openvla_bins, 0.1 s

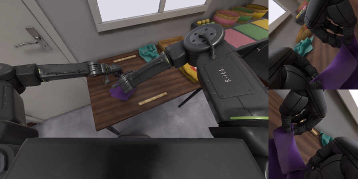R -24 -62 604, 13 32 94, -2 -95 33, 0, tips 14 34 103, 18 47 106, 4 46 105, -10 40 102, -23 41 92. L -102 -99 627, 13 32 94, -74 66 -12, 0, tips 14 -35 102, 18 -48 105, 3 -48 105, -10 -43 102, -23 -46 92. Base. Head 0 58. Camera 1335, 0 -53 -85

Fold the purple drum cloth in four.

125 135 130 129 128 128 0 128 128 128 128 128 128 128 128 128 128 128 128 128 128 128 125 135 129 129 128 128 0 128 128 128 128 128 128 128 128 128 128 128 128 128 128 128 128 128 128 128 128
